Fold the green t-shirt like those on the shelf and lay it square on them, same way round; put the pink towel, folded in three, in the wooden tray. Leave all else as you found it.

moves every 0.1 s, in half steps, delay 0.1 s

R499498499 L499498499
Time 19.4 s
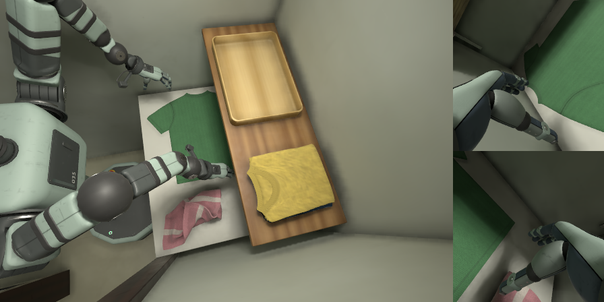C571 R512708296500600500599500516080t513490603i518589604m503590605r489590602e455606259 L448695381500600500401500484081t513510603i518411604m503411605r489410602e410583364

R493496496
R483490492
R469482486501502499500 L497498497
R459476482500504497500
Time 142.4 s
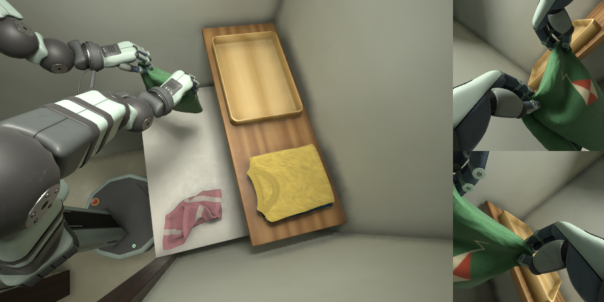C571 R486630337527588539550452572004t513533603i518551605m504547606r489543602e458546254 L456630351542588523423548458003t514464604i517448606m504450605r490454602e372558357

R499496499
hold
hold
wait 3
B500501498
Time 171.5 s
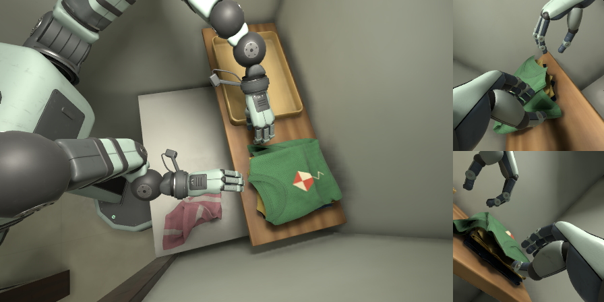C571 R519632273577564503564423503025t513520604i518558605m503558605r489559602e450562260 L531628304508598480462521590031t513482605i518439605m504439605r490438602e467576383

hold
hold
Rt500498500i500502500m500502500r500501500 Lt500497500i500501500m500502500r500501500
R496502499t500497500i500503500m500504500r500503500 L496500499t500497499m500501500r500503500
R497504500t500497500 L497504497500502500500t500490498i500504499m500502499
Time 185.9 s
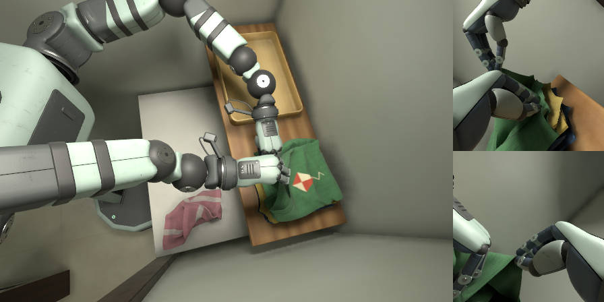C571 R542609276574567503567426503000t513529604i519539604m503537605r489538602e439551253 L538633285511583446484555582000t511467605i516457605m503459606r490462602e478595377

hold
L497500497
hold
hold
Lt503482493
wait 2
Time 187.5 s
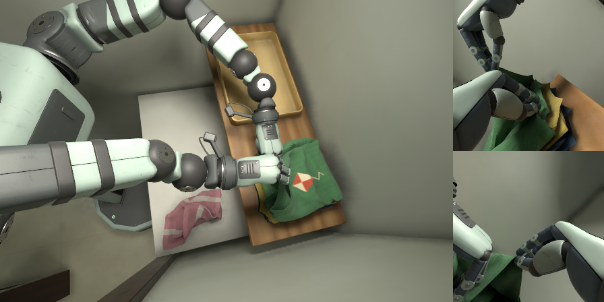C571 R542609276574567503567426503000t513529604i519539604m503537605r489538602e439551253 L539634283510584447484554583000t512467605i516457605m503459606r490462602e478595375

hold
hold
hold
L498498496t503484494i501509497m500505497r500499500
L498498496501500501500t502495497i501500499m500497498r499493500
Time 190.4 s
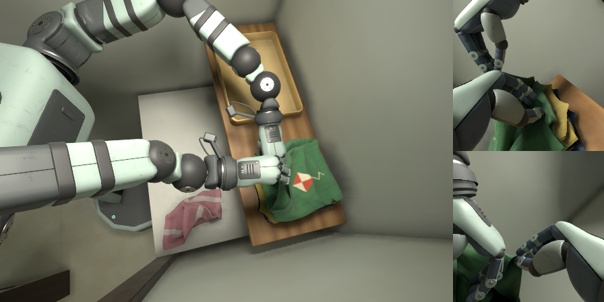C571 R542610276574567503567426503000t513529604i519539604m503537605r489538602e439551253 L539630282510588454483548586016t513476604i517447605m504447605r490452602e478590373

L489474512509496502500t500503500i500496500m500496500r500491500
L490478515509496502500
L490482518511496502500
L488484519511494502500
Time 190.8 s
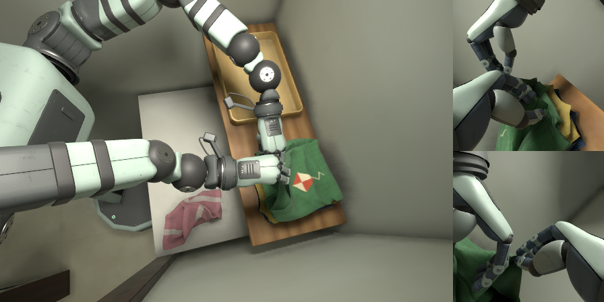C571 R542609276574567503567426503000t513529604i519539604m503537605r489538602e439551253 L537625286509591460479541589022t513478604i517444605m504443605r490443602e475585374

L487486521511494502500
L487488523511496502500
L487488523510496504500
L490490523510496504500
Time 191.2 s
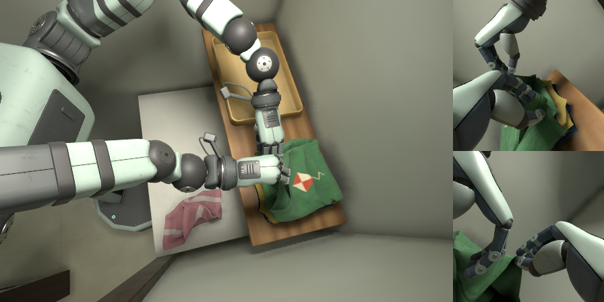C571 R542609276574567503567426503000t513529604i519539604m503537605r489538602e439551253 L535623291509594468475534591023t513478604i517443605m504443605r490443602e472580376

L490494523509496502500
L487494523509498502500
L490494523509498502500
L491496519507498501500
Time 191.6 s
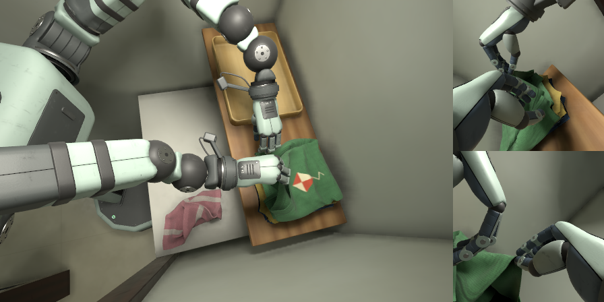C571 R542609276574567503567426503000t513529604i519539604m503537605r489538602e439551253 L533622297508596474472527592023t513478604i517443605m504443605r490443602e469576378

L492498515507498501500
L493498510504498501500
L495498506
hold
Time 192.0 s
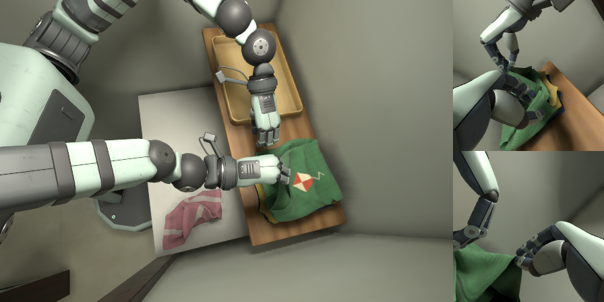C571 R542609276574567503567426503000t513529604i519539604m503537605r489538602e439551253 L532622300507597477471524593023t513478604i517443605m504443605r490443602e468575379

hold
hold
R496502499
R493504499
R490506502
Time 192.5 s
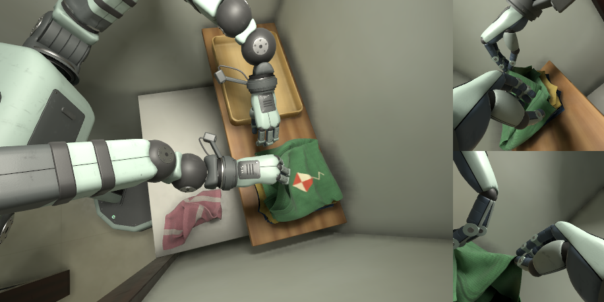C571 R541610276574567503567426503000t513529604i519539604m503537605r489538602e439551253 L532622300507597477471524593023t513478604i517443605m504443605r490443602e468575379

R489508503
R489512503
R488514505
R486516504
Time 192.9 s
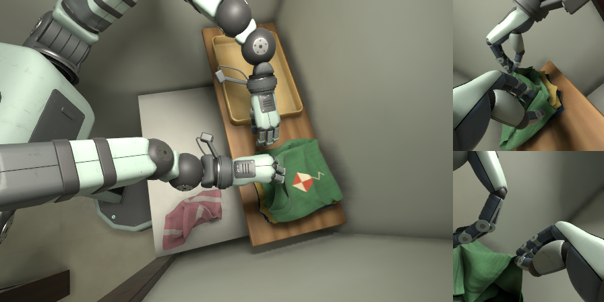C571 R540613277574567503567426503000t513529604i519539604m503537605r489538602e439552254 L532622300507597477471524593023t513478604i517443605m504443605r490443602e468575379

R487516502500498500500
R487514499
R487516499
R487518499
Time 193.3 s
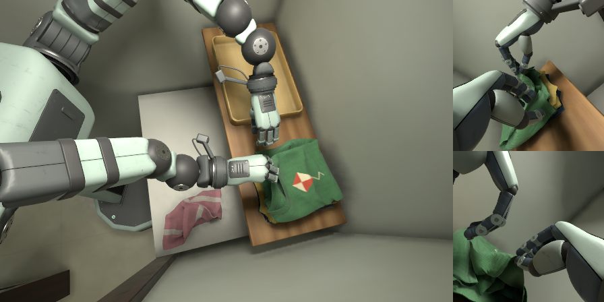C571 R538616278574567504567426504000t513529604i519539604m503537605r489538602e440552254 L532622300507597477471524593023t513478604i517443605m504443605r490443602e468575379

R487518499
R487516499
R487516499
R487516499500500497500
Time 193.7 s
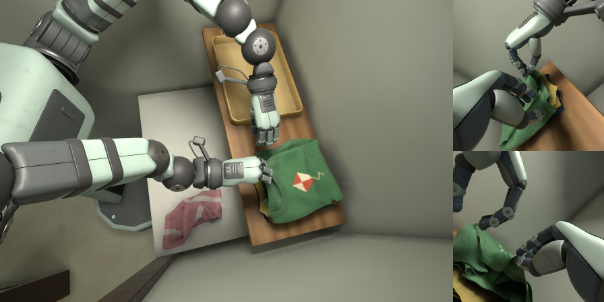C571 R535621278574567504567426504000t513529604i519539604m503537605r489538602e442554255 L532622300507597477471524593023t513478604i517443605m504443605r490443602e468575379

R490516499
R490518499
R489518498
R490516496
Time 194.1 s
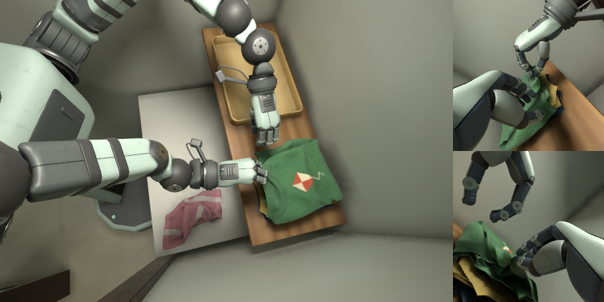C571 R534624278575566504566425504000t513529604i519539604m503537605r489538602e444556256 L532622300507597477471524593023t513478604i517443605m504443605r490443602e468575379

R491512498
R491508498
R493506499
hold
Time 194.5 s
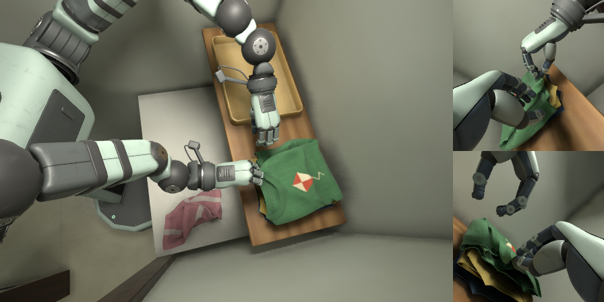C571 R533627278575566504566425504000t513529604i519539604m503537605r489538602e446557257 L532622300507597477471524593023t513478604i517443605m504443605r490443602e468575379

hold
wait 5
R493502499501500499500
R489508501501500496500e516514488
R489512501e523520480
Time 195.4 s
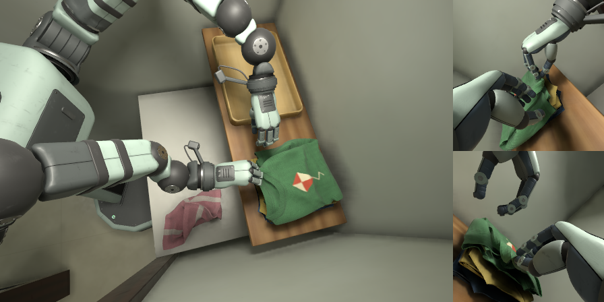C571 R532627278575566504566425504000t513529604i519539604m503537605r489538602e446558257 L532622300507597477471524593023t513478604i517443605m504443605r490443602e468575379

R489514498500502497500e523518483
R489512498e519518493
R489512501
R489512501
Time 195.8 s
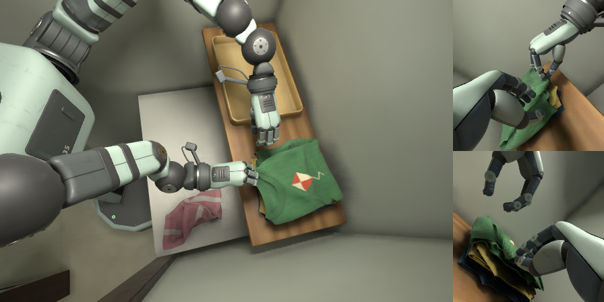C571 R530630278577564504564423503000t513529604i519539604m503537605r489538602e451562253 L533622300507597477471524593023t513478604i517443605m504443605r490443602e468575379

R489512501
R489512501
R490512499
R493506499
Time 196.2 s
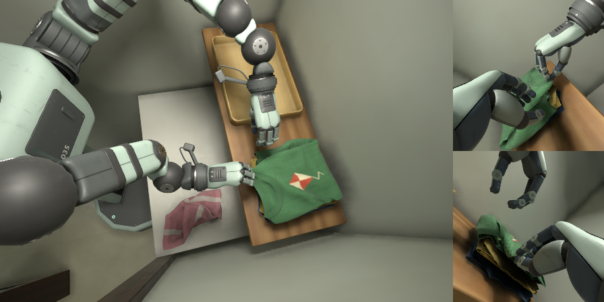C571 R529633279577564504564423503000t513529604i519539604m503537605r489538602e452564254 L532622300507597477471524593023t513478604i517443605m504443605r490443602e468575379

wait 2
R496500499
Ri499497499m501499500r500501500
R494502497t501500500i499504501m500506501r500507501
Rt500495501i500513502m500516501r499516502
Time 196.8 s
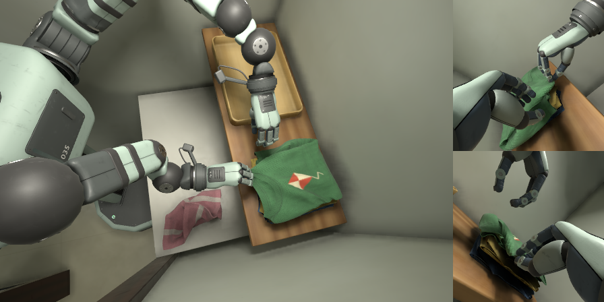C571 R529634279577564504564423503000t513529604i518540605m503538605r489539602e453565254 L532622300507597477471524593023t513478604i517443605m504443605r490443602e468575379

R493500499t500492500i500514500m500519500r499519501
R493500499t500492501i500515500m500514500r500513499
R493502499t500495500m500508499
Rt500498500m500503500r501502499
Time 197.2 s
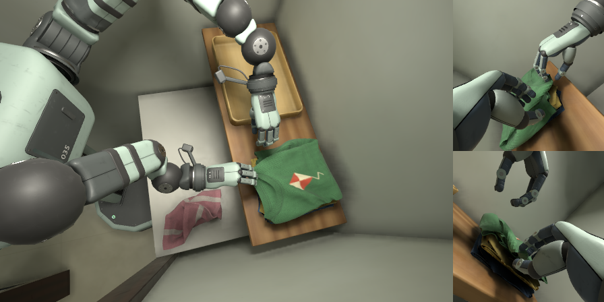C571 R528635279577564503564423503021t513522604i518555605m503556605r489557603e454565254 L532622300507597477471524593023t513478604i517443605m504443605r490443602e468575379

hold
hold
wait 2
R493496496
R487494494501500501500
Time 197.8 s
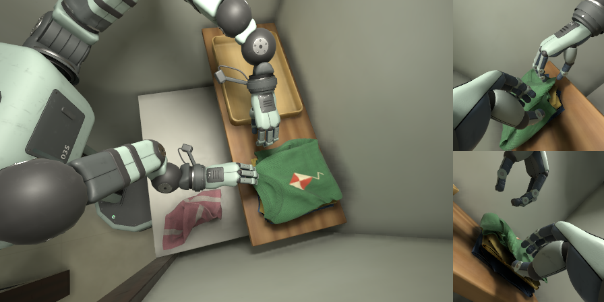C571 R528635278577564504564423503024t513521604i518558605m503558605r489558602e454565253 L532622300507597477471524593023t513478604i517443605m504443605r490443602e468575379

R484492491
R481490488500500503500
R478488486
R476486484499500504500
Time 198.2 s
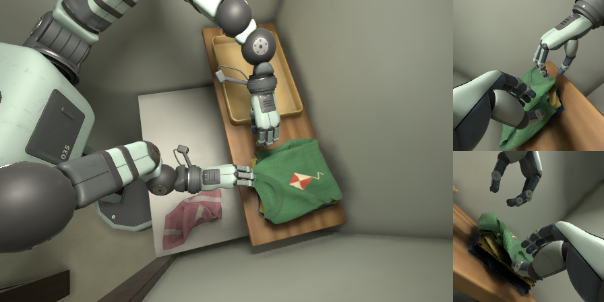C571 R525633277576565504565424503024t513521604i518558605m503558605r489558602e452563252 L532622300507597477471524593023t513478604i517443605m504443605r490443602e468575379

R474488484500500506500
R474486484500500506500
R477488487
R479490487500500503500
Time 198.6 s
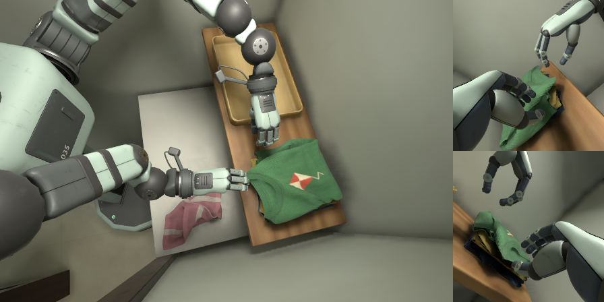C571 R520630274573568504568427503024t513521604i518558605m503558605r489558602e448558249 L532622300507597477471524593023t513478604i517443605m504443605r490443602e468575379

R484492491
R488494492500500503500
hold
hold
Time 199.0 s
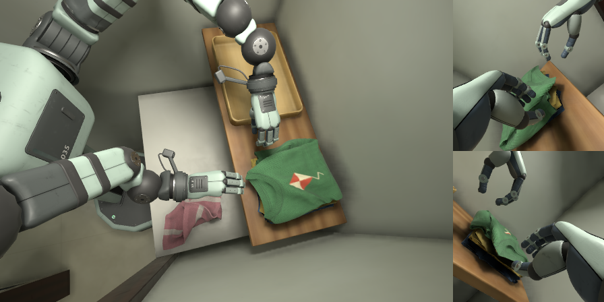C571 R518629272572570504569428503024t513521604i518558605m503558605r489558602e444555246 L532622300507597477471524593023t513478604i517443605m504443605r490443602e468575379

hold
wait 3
R496500502
hold
hold
